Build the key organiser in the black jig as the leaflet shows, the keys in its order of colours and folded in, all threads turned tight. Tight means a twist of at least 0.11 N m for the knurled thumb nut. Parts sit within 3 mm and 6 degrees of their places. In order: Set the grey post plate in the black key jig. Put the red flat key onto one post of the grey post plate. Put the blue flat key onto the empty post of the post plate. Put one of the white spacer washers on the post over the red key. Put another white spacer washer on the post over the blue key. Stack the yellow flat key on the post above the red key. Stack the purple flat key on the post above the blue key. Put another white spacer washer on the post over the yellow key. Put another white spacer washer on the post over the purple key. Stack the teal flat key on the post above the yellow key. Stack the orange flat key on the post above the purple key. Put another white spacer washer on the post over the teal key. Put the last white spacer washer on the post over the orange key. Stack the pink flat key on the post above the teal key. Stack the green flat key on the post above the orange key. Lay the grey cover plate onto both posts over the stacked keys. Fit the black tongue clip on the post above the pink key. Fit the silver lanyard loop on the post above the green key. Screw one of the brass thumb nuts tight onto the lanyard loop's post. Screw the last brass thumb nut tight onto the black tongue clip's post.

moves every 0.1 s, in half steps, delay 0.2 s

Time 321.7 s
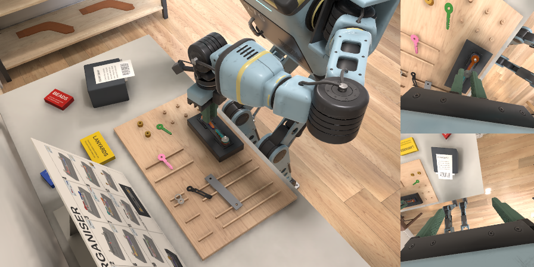C552 R436640499501600500445501583110e441613570 L497702417500600500566500576017e555641367

L496508508
L500504503500500500497
L500500500500500500496
hold
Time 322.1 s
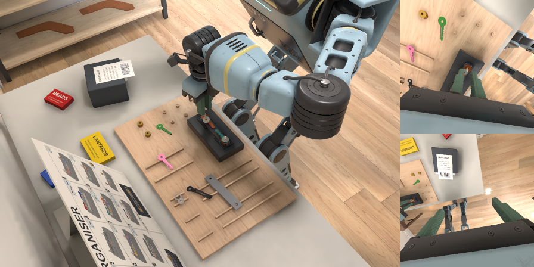C552 R437640499501600500445501583110e441613570 L494703423500600500566500576016e549641369

L499500498500500500497
hold
L500500500500500500497
L500500500
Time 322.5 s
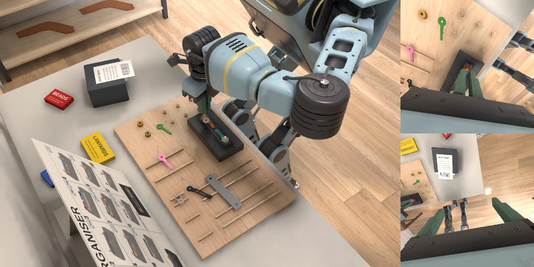C552 R437640499501600500445501583110e441613570 L494703423500600500566500576008e549641369

L500500500500500500527
hold
hold
hold
